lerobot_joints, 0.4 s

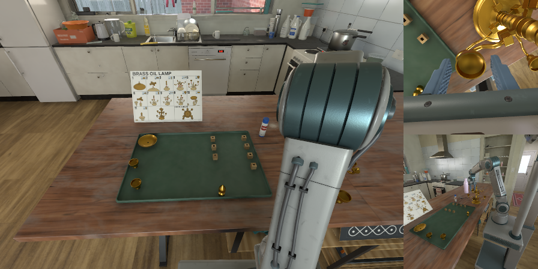R joints -10 16 -45 99 10 69 -8, 467 -215 1122, 0 -4 -100, -48 -88 3, 56. Torso joints 521. Base. Camera 8 150 1542, 76 0 -65, -1 -100 0
{"j1.pos": -10.1, "j2.pos": 16.2, "j3.pos": -45.1, "j4.pos": 98.7, "j5.pos": 10.1, "j6.pos": 69.1, "j7.pos": -8.4, "grip.pos": 51, "t1.pos": 521.3, "forward.pos": 0.0, "left.pos": 0.0, "turn_left.pos": 0.0}

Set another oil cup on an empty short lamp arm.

{"j1.pos": -10.4, "j2.pos": 15.5, "j3.pos": -45.2, "j4.pos": 97.7, "j5.pos": 9.6, "j6.pos": 70.5, "j7.pos": -7.9, "grip.pos": 51, "t1.pos": 521.4, "forward.pos": 0.0, "left.pos": 0.0, "turn_left.pos": 0.0}
